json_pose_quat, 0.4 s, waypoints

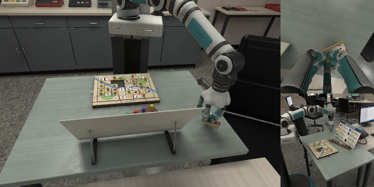R 672 415 61, 0 0 -100, 44 90 0, 7, tips 0 -11 146, 11 -4 146, 7 10 146, -7 9 146, -10 -3 147. Base. Camera 1196 141 568, -79 -3 -62, -7 100 4
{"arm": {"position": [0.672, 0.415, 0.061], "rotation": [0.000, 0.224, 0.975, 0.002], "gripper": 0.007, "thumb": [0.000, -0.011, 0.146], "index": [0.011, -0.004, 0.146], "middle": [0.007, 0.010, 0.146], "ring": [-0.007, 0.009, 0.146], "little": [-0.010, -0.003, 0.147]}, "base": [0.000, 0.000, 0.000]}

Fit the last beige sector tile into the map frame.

{"arm": {"position": [0.637, 0.363, 0.081], "rotation": [0.001, 0.361, 0.932, 0.001], "gripper": 0.000, "thumb": [0.000, 0.002, 0.137], "index": [-0.010, 0.003, 0.132], "middle": [-0.005, -0.007, 0.132], "ring": [0.006, -0.009, 0.132], "little": [0.012, 0.004, 0.132]}, "base": [0.000, -0.001, 0.001]}
